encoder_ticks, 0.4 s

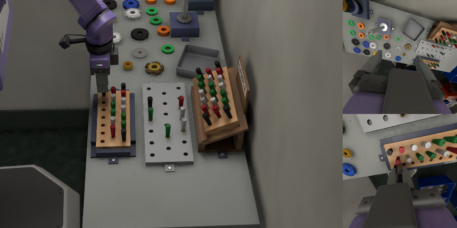R joints 155 -10 29 125 0 -33 49, 362 -70 80, 1 1 -100, -6 -100 -1, 18. L joints 139 2 21 53 19 -108 50, 601 159 338, 0 0 -100, 0 -100 0, 94. Torso joints 687. Base. Camera 377 -1230 1082, 11 71 -69, 99 -12 3
3808,1935,2380,3469,2047,1677,2610,18,3635,2067,2292,2655,2268,825,2620,94,687,0,0,2048

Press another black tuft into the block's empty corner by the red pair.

3780,1990,2322,3405,2021,1596,2590,27,3632,2066,2292,2650,2269,822,2621,94,687,0,0,2048
